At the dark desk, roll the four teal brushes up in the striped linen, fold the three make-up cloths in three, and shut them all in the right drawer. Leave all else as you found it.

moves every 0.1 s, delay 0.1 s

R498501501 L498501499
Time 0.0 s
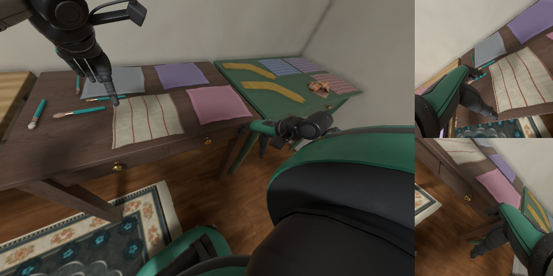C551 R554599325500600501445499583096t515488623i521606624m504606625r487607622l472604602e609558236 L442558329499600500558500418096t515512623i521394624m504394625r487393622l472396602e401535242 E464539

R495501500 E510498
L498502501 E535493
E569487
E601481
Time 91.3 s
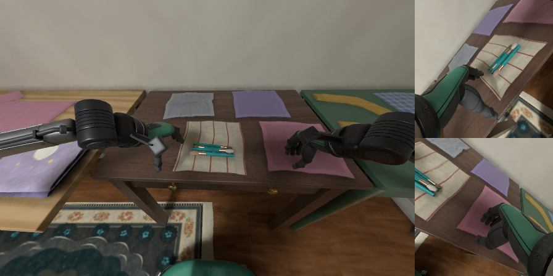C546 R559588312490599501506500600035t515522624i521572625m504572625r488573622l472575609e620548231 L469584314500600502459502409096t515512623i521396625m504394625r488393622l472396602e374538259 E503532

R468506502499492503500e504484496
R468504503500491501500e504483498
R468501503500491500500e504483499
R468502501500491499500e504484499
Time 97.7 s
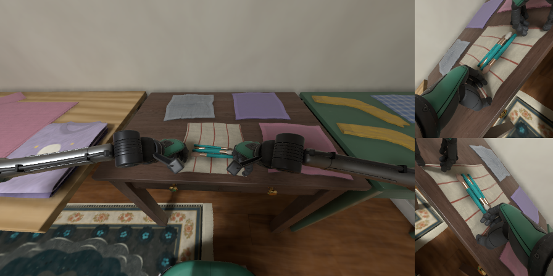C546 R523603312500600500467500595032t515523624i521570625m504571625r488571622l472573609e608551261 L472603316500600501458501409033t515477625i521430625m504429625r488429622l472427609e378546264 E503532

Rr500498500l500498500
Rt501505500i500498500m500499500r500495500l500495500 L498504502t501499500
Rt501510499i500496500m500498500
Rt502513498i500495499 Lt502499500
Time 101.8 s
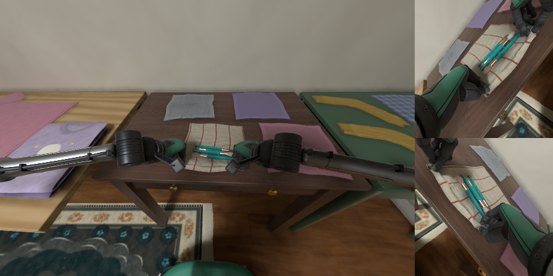C546 R523602312500600500467500595000t516545621i522557626m504555624r488551622l472553609e608551262 L473602317500600501458501409000t513445620i521452625m503451625r488453622l472451609e379546265 E503532

R498490504 L499492503
R499492504 L499493503
R499496503 L499496503
Lt502511504i500498501m501498500r500496500l500496500
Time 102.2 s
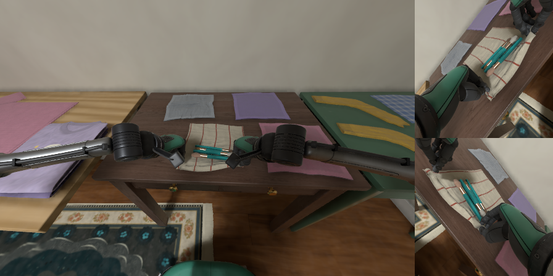C546 R523598313500600500467500594000t516545621i522557626m504555624r488551622l472553609e608549263 L473598317500600501458501409000t513445620i521452625m503451625r488453622l472451609e379545265 E503532

L499502501
Lt502511503i501499500
Lt501507502i501501500m501500500
Lt500508501i501499500
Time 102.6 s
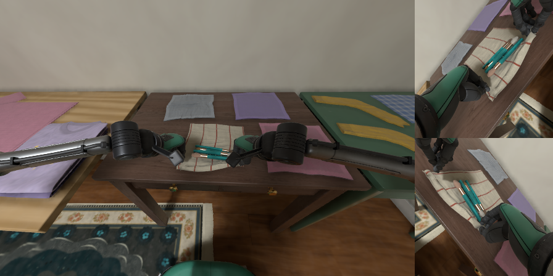C546 R523597313500600500467500595000t516545621i522557626m504555624r488551622l472553609e608549263 L473598317500600501458501409000t513447621i521451625m503450625r488449622l472447609e379544265 E503532

hold
Lt499507501i501498501m500499501
Li502498501m499499501
L499504501t498511502i503494502m499494502r500496500l500496501
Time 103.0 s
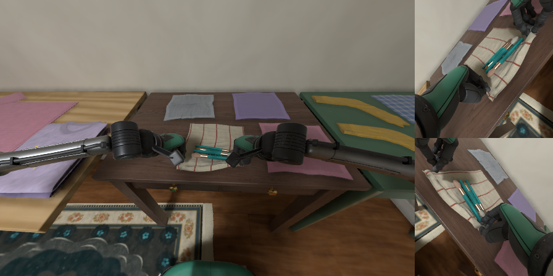C546 R523597313500600500467500595000t516545621i522557626m504555624r488551622l472553609e608549263 L473598317500600501458501409000t514448619i523453624m504451625r488449622l472447609e379544265 E503532

L500505500t497522503i502484504m499486502r500492500l499491501
L501506499t497531502i503477505m498477503r500481501l500484500
L501505499t497531503i503477504m499479502r500485500l501486500
L500505499t500516500i501487500m501488499r500491499l501490499
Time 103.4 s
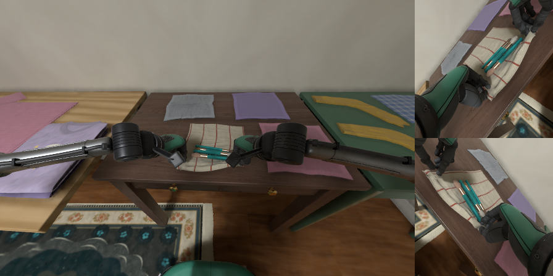C546 R523597313500600500467500595000t516545621i522557626m504555624r488551622l472553609e608549263 L473599317500600501458501409011t512465621i526439628m502439627r488440622l471438610e379545265 E503532

Lt501506501i499491500m500495499r500495499l501492499
Lt502501501i498493499m501498499r500496500
Li498494499l500497500
L499502502t501499501i498495498
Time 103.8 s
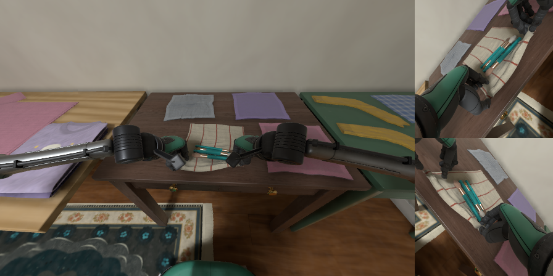C546 R523597313500600500467500595000t516545621i522557626m504555624r488551622l472553609e608549263 L473599316500600501458501409038t512481622i525429629m502427626r488429622l473426609e379545265 E503532

Lt501499501i498495498m501500500
Lt501499501
Li499502498
hold
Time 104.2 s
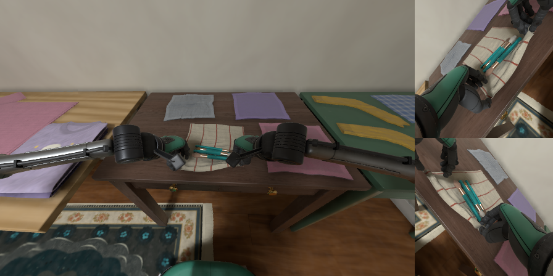C546 R523597313500600500467500595000t516545621i522557626m504555624r488551622l472553609e608549263 L473599317500600501458501409039t513479623i522424628m504427626r488427622l472425609e379545265 E503532

Lt501499501i499503498
hold
Lt501500501
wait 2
L499507501
L499512501e509501513
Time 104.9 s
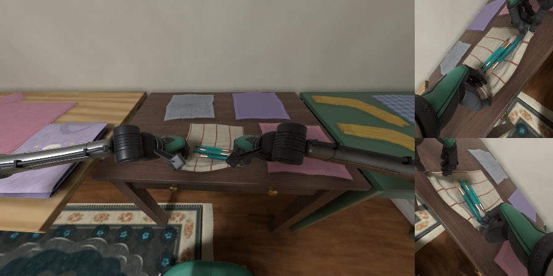C546 R523597313500600500467500595000t516545621i522557626m504555624r488551622l472553609e608549263 L473599317500600501458501409037t515479625i521428625m504427626r488427622l472425609e379545265 E503532

Re514491482 L499515500
L499513501
L499509501
L499505501
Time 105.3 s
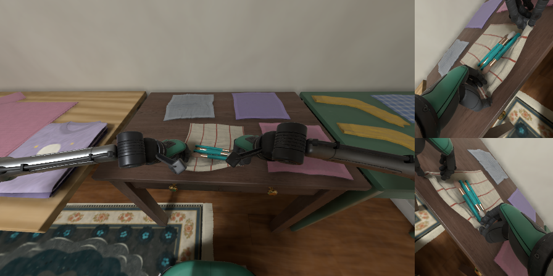C546 R523597313500600500467500595000t516545621i522557626m504555624r488551622l472553609e608548263 L473604316500600501458501409037t515479625i521428625m504427626r488427622l472425609e379545265 E503532

hold
hold
Lt501494500i500505500m500506500r500506500l500505500
hold
Lm500506500r500506500l500505500
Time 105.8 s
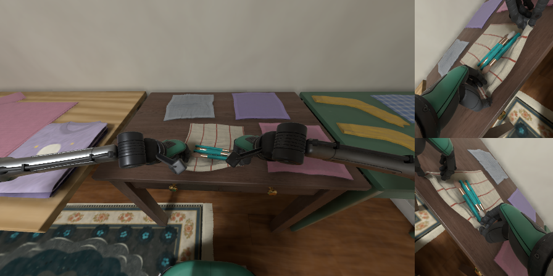C546 R523597313500600500467500595000t516545621i522557626m504555624r488551622l472553609e608548263 L473604316500600501458501409036t514479625i521429625m504428626r488428622l472426609e379546266 E503532

Lt500494499i500505500m500506499r500506500l500505500
Lt500494499m500506499r500506500l500505500
Lt500494500i500505500m500506500r500506500l500505500
Li500505500m500505500r500506500l500506500
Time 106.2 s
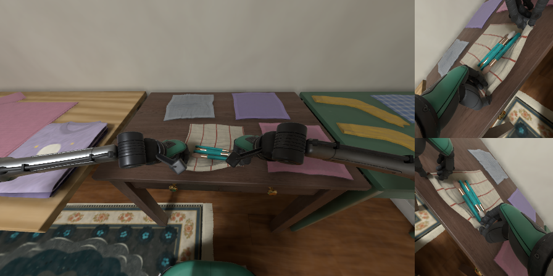C546 R523597313500600500467500595000t516545621i522557626m504555624r488551622l472553609e608548263 L473604316500600501458501409023t515474624i521435625m504436625r488437622l472433609e379546266 E503532

Lt500495500i500505500m500505500r500506500l500506500
Lt500493500i500505500m500506500r500506500l501506500
Lt500492499i500505500m500505500r500506499l501506500
Lt500492499i500505500m500505500r500506499l500506500
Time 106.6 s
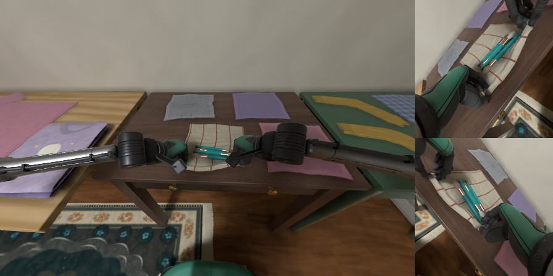C546 R523597313500600500467500595000t516545621i522557626m504555624r488551622l472553609e608548263 L473604316500600501458501409015t515471625i521441625m504443625r488444622l472440609e379546266 E503532

Lt500492499i500505500m500506500r500506500l500505500
Li500506500m500506500l500506500
Lt500495500i500506500m500506500r500503500l500505500
Lt501495500i500506499
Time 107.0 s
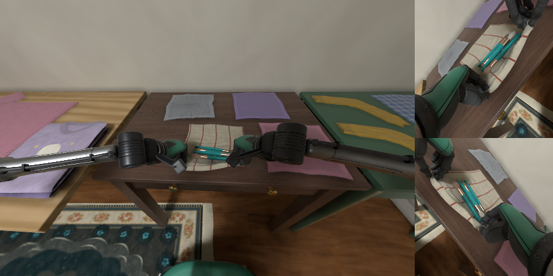C546 R523597313500600500467500595000t516545621i522557626m504555624r488551622l472553609e608548263 L473604316500600501458501409000t514463624i521447626m504449626r487451622l472447610e379546266 E503532

Lt501494500
Lt501495499r500501500
Lt501490497i499507498m501504499
Lt502486495i499510497m501505498
Lt502485494i499510496m501505497
hold
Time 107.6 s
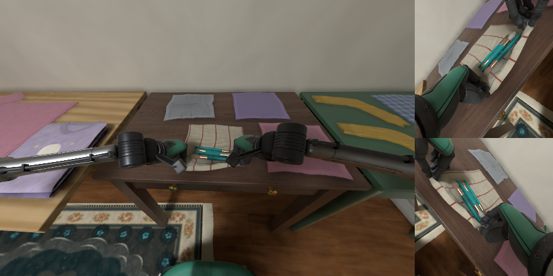C546 R523597313500600500467500595000t516545621i522557626m504555624r488551622l472553609e608548263 L473603316500600501458501409000t515462625i522450626m504452626r487453622l472451609e379546266 E503532

Lt501485495
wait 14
L499500502
L499496502
L499492503
L499491503
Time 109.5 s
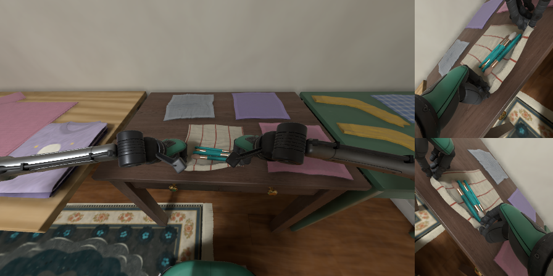C546 R523597313500600500467500595000t516545621i522557626m504555624r488551622l472553609e608548263 L473602317500600501458501409000t515462625i522450626m504452626r487453622l472451609e379545266 E503532

L499490504
L499492503
L498496503
hold
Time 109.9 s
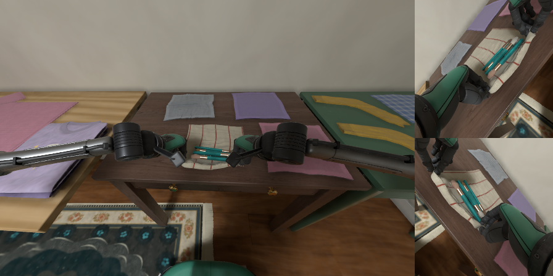C546 R523597313500600500467500595000t516545621i522557626m504555624r488551622l472553609e608548263 L473598317500600501458501409000t515462625i522450626m504452626r487453622l472451609e379544266 E503532

L499501502
hold
hold
R499499504 L499500503
R500497507 L498497506
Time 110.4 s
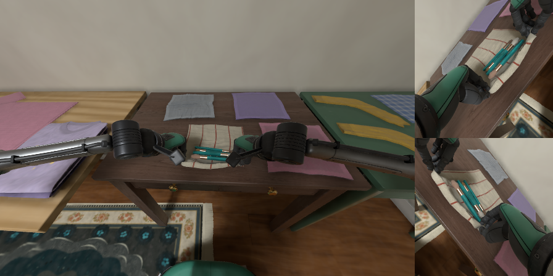C546 R523597313500600500467500595000t516545621i522557626m504555624r488551622l472553609e608548263 L473597317500600501458501409000t515462625i522450626m504452626r487453622l472451609e379544266 E503532

R501494510 L498494510
R501492512 L498493513
R501491514 L499493515
R501492516 L499493516
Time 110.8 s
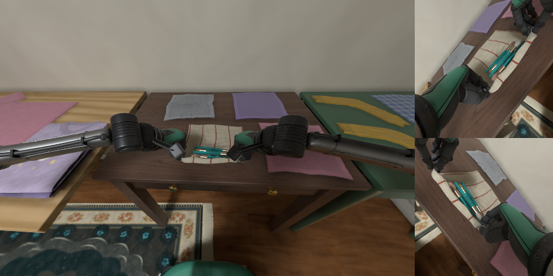C546 R523594316500600500467500594000t516545621i522557626m504555624r488551622l472553609e607547264 L473594321500600501458501409000t515462625i522450626m504452626r487453622l472451609e379543267 E503532

R501494517 L499494517
R501494518 L499494518
R501495518 L499496519
R501496519 L500497519
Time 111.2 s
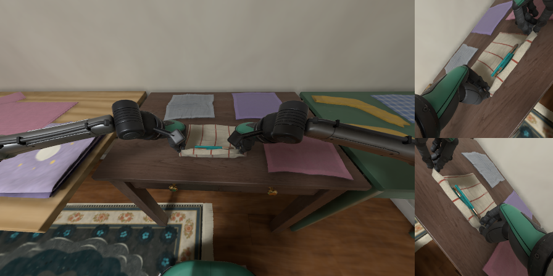C546 R524591322500600500467500594000t516545621i522557626m504555624r488551622l472553609e606546266 L473591327500600501458501409000t515462625i522450626m504452626r487453622l472451609e381542269 E503532

R501498519 L500498519
R501499519 L500499519e515495518
R501502519 L500502520e514495517
R501504519 L500505519
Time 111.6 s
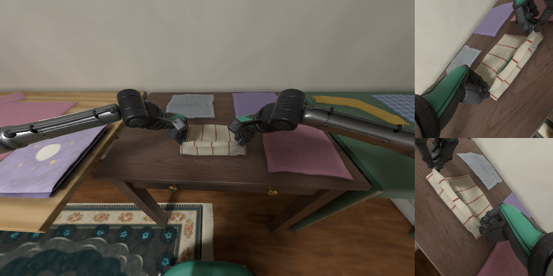C546 R525589328500600500467500594000t516545621i522557626m504555624r488551622l472553609e604545268 L473589334500600501458501409000t515462625i522450626m504452626r487453622l472451609e384542272 E503532

R501505517 L500506517
R501507515 L500507515
R501507512e512496486 L500506512
R500506509 L500506509
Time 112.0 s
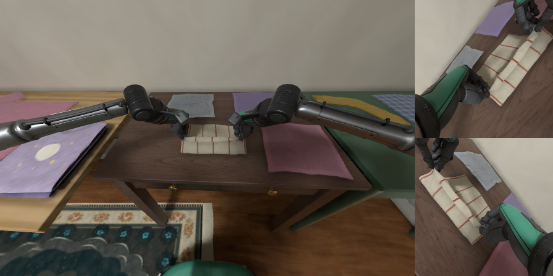C546 R525590335500600500467500594000t516545621i522557626m504555624r488551622l472553609e602546270 L474590340500600501458501409000t515462625i522450626m504452626r487453622l472451609e386542275 E503532

R499503506 L499504505
R499503503
hold
hold
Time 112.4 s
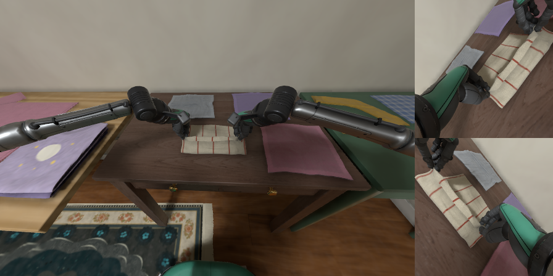C546 R525592337500600500467500594000t516545621i522557626m504555624r488551622l472553609e602546271 L474592342500600501458501409000t515462625i522450626m504452626r487453622l472451609e387543276 E503532

R500502504 L499503504
R500504507 L499504506
R500505509 L499505509
R501507511 L499506511
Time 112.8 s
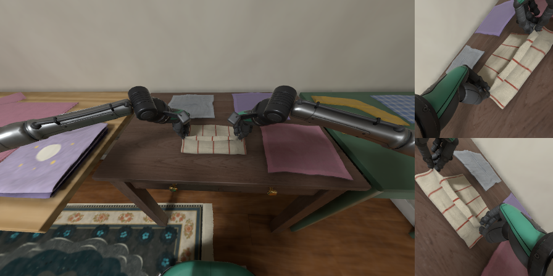C546 R525592338500600500467500594000t516545621i522557626m504555624r488551622l472553609e601546271 L474593344500600501458501409000t515462625i522450626m504452626r487453622l472451609e388543277 E503532

R501507512 L499507511
R501509511 L499509511
R501509510 L498510509
R501510508 L498511508
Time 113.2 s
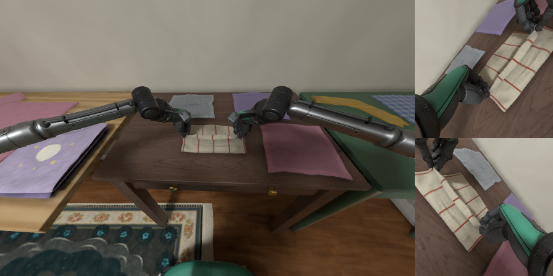C546 R526595342500600500467500594000t516545621i522557626m504555624r488551622l472553609e600547272 L474595348500600501458501409000t515462625i522450626m504452626r487453622l472451609e389544278 E503532

R502511508 L498512507
R502513507r500499500 L498513506
R501513506 L498514505
R501513504t502519491 L497513504
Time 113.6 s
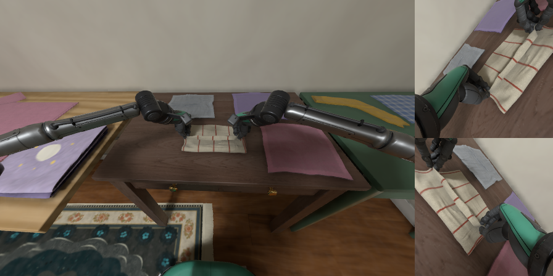C546 R526598344500600500467500594000t516545621i522557626m504555624r488551622l472553609e599548273 L474599349500600501458501409000t515462625i522449626m504451626r487453622l472451609e391545279 E503532

R501511501 L497512501
R501509498 L498510498
R500507497m501494498 L498508497
R500506497i498483493 L497506497
